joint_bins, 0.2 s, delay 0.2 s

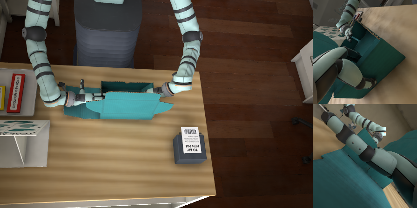R joints 40 21 -21 66 125 -83 -62, 513 -51 -3, 0 56 -83, 1 83 56, 81, tips 103 9 31, 26 125 76, 4 127 87. L joints 37 34 -15 89 105 -97 -37, 516 176 35, 13 -9 -99, -1 100 -9, 36, tips 13 -16 104, 18 -63 105, 4 -67 105. Torso joints 207. Base. Camera 1066 -64 1221, -40 21 -89, 7 98 19

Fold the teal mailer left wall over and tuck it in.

128 128 128 128 128 128 128 255 128 128 128 130 127 129 133 126 133 127 128 129 127 129 128 125 54 128 125 127 128 131 128 128 130 127 128 128 128 128
